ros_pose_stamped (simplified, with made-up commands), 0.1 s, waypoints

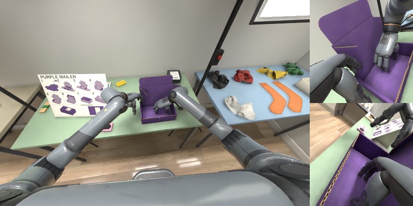R 537 -86 19, 1 1 -100, 11 99 1, 57, tips 17 9 123, 27 83 125, 6 83 125, -16 83 121. L 526 71 122, -7 -21 -98, -89 46 -4, 93, tips 17 9 123, 29 -101 125, 6 -100 125, -17 -101 121. Base. Head -4 52. Camera 122 -5 662, 62 -4 -79, -7 -100 0
right_pose: {position: {x: 0.5372, y: -0.0860, z: 0.0189}, orientation: {x: 0.053, y: 0.999, z: 0.003, w: 0.003}}
right_gripper: {position: 0.0572}
right_thumb: {thumb_x: 0.0166, thumb_y: 0.0093, thumb_z: 0.1234}
right_index: {index_x: 0.0268, index_y: 0.0831, index_z: 0.1251}
right_middle: {middle_x: 0.0056, middle_y: 0.0831, middle_z: 0.1247}
right_ring: {ring_x: -0.0158, ring_y: 0.0829, ring_z: 0.1209}
left_pose: {position: {x: 0.5260, y: 0.0712, z: 0.1224}, orientation: {x: 0.513, y: -0.851, z: 0.073, w: 0.083}}
left_gripper: {position: 0.0927}
left_thumb: {thumb_x: 0.0166, thumb_y: 0.0086, thumb_z: 0.1232}
left_index: {index_x: 0.0286, index_y: -0.1013, index_z: 0.1249}
left_middle: {middle_x: 0.0056, middle_y: -0.0999, middle_z: 0.1249}
left_ring: {ring_x: -0.0174, ring_y: -0.1006, ring_z: 0.1212}
base: {forward: 0.0000, left: 0.0000, turn_left: 0.000}
head: {pan: -0.072, tilt: 0.908}

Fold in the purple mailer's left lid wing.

right_pose: {position: {x: 0.5366, y: -0.0878, z: 0.0076}, orientation: {x: 0.053, y: 0.999, z: -0.002, w: 0.001}}
right_gripper: {position: 0.0626}
right_thumb: {thumb_x: 0.0161, thumb_y: 0.0068, thumb_z: 0.1234}
right_index: {index_x: 0.0268, index_y: 0.0854, index_z: 0.1247}
right_middle: {middle_x: 0.0056, middle_y: 0.0857, middle_z: 0.1255}
right_ring: {ring_x: -0.0158, ring_y: 0.0828, ring_z: 0.1209}
left_pose: {position: {x: 0.4821, y: 0.0402, z: 0.1342}, orientation: {x: 0.572, y: -0.819, z: 0.046, w: 0.010}}
left_gripper: {position: 0.0923}
left_thumb: {thumb_x: 0.0167, thumb_y: 0.0071, thumb_z: 0.1234}
left_index: {index_x: 0.0287, index_y: -0.1012, index_z: 0.1248}
left_middle: {middle_x: 0.0056, middle_y: -0.1019, middle_z: 0.1249}
left_ring: {ring_x: -0.0175, ring_y: -0.0997, ring_z: 0.1212}
base: {forward: 0.0000, left: 0.0000, turn_left: -0.001}
head: {pan: -0.076, tilt: 0.906}
